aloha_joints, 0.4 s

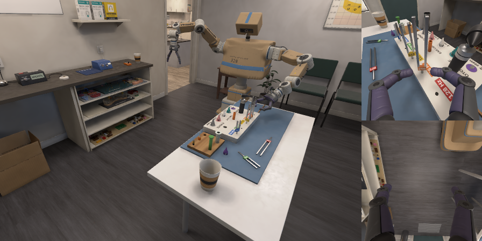R joints 138 14 124 67 65 57 100, 417 -526 252, 0 0 -100, 0 100 0, 126, tips 0 -74 146, 0 74 147. L joints 98 52 -127 74 6 10 -172, 645 346 119, 76 -45 -47, -50 -86 1, 32, tips 0 25 130, 0 -24 130. Torso joints 383. Base. Camera 1825 607 634, -70 -52 -49, -60 80 2
[1.703, 0.909, -2.225, 1.293, 0.106, 0.182, -3.005, 0.26, 0.000, 0.025, 0.130, 0.000, -0.024, 0.130, 2.413, 0.244, 2.158, 1.173, 1.142, 0.989, 1.739, 1.00, 0.000, -0.074, 0.146, 0.000, 0.074, 0.147, 0.383, 0.000, 0.000, 0.000]

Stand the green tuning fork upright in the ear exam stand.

[1.930, 0.994, -2.226, 1.428, -0.083, 0.199, -2.992, 0.23, 0.000, 0.023, 0.130, 0.000, -0.023, 0.131, 2.412, 0.244, 2.160, 1.171, 1.141, 0.989, 1.740, 1.00, 0.000, -0.074, 0.146, 0.000, 0.074, 0.147, 0.383, 0.000, 0.000, 0.000]
